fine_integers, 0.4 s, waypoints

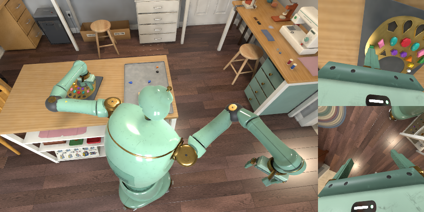R 258 -565 193, 0 0 -100, 0 100 0, 110. L 232 600 47, 1 0 -100, -46 89 -1, 0. Base. Camera -139 -261 1009, 45 30 -84, 56 -83 0
25751,-56534,19328,3,-31384,2,11000,23220,59975,4686,-7370,30416,-66,0,0,0,0

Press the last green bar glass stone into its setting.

25764,-56534,19323,2,-31383,2,11000,23209,59950,4151,-7368,30409,-45,0,10,-9,-3
